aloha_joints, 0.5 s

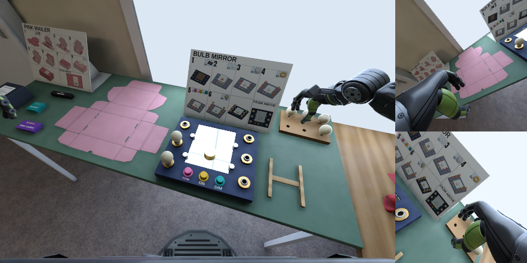R joints 80 72 -85 99 68 -54 32, 528 -376 170, -1 1 -100, 100 4 -1, 52, tips 15 13 124, 24 80 126, 6 80 125, -10 40 66, -21 39 60. L joints 86 105 -68 110 100 -69 -4, 360 483 310, 1 -1 -100, -98 19 -1, 45, tips 15 -16 125, 24 -77 125, 6 -77 125, -10 -40 66, -22 -39 59. Torso joints 430. Base. Head 0 52. Camera 96 0 612, 62 0 -78, 0 -100 0
[1.499, 1.831, -1.192, 1.922, 1.752, -1.200, -0.078, 0.47, 0.015, -0.016, 0.125, 0.024, -0.077, 0.125, 0.006, -0.077, 0.125, -0.010, -0.040, 0.066, -0.022, -0.039, 0.059, 1.399, 1.248, -1.489, 1.727, 1.194, -0.934, 0.559, 0.54, 0.015, 0.013, 0.124, 0.024, 0.080, 0.126, 0.006, 0.080, 0.125, -0.010, 0.040, 0.066, -0.021, 0.039, 0.060, 0.430, 0.000, 0.000, 0.000, 0.000, 0.902]

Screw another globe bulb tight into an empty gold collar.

[1.500, 1.831, -1.191, 1.922, 1.752, -1.202, -0.077, 0.47, 0.015, -0.017, 0.124, 0.024, -0.077, 0.125, 0.006, -0.076, 0.125, -0.010, -0.041, 0.065, -0.021, -0.039, 0.059, 1.418, 0.921, -1.462, 1.025, 1.391, -0.875, 0.182, 0.54, 0.014, 0.013, 0.124, 0.024, 0.080, 0.126, 0.006, 0.081, 0.125, -0.010, 0.040, 0.066, -0.021, 0.039, 0.060, 0.430, 0.000, 0.000, 0.000, 0.001, 0.901]
